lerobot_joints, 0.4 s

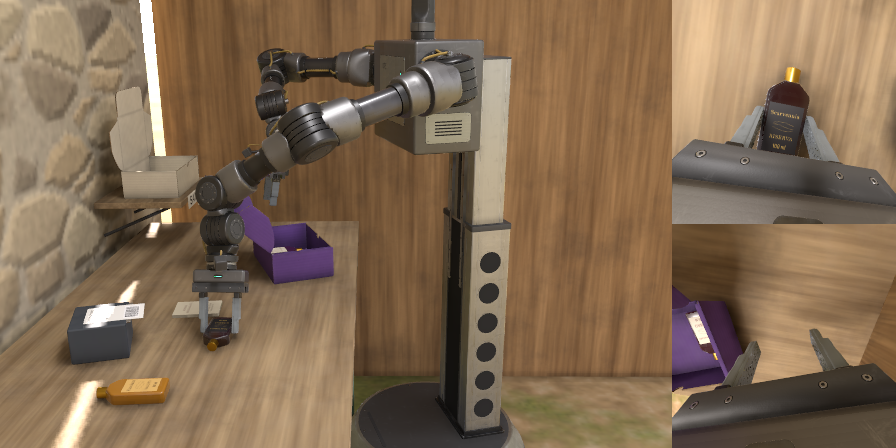R joints 93 40 -118 125 -64 -22 -16, 438 -266 131, 17 2 -99, 12 -99 0, 70. L joints 79 20 -123 53 -62 -8 23, 631 383 23, 11 36 -93, 96 -29 0, 56. Torso joints 820. Base. Camera 655 1681 617, -20 -94 -28, -98 22 -2
{"right_j1.pos": 93.4, "right_j2.pos": 40.5, "right_j3.pos": -118.3, "right_j4.pos": 124.9, "right_j5.pos": -63.9, "right_j6.pos": -21.7, "right_j7.pos": -16.4, "right_grip.pos": 63, "left_j1.pos": 78.9, "left_j2.pos": 19.9, "left_j3.pos": -122.8, "left_j4.pos": 53.0, "left_j5.pos": -62.2, "left_j6.pos": -8.5, "left_j7.pos": 22.8, "left_grip.pos": 51, "t1.pos": 820.1, "forward.pos": 0.0, "left.pos": 0.0, "turn_left.pos": 0.0}

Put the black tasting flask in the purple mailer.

{"right_j1.pos": 93.3, "right_j2.pos": 40.6, "right_j3.pos": -118.3, "right_j4.pos": 124.7, "right_j5.pos": -63.8, "right_j6.pos": -21.6, "right_j7.pos": -16.6, "right_grip.pos": 63, "left_j1.pos": 85.9, "left_j2.pos": 26.7, "left_j3.pos": -119.2, "left_j4.pos": 83.8, "left_j5.pos": -70.7, "left_j6.pos": -18.8, "left_j7.pos": 33.9, "left_grip.pos": 46, "t1.pos": 820.1, "forward.pos": 0.0, "left.pos": 0.0, "turn_left.pos": 0.0}
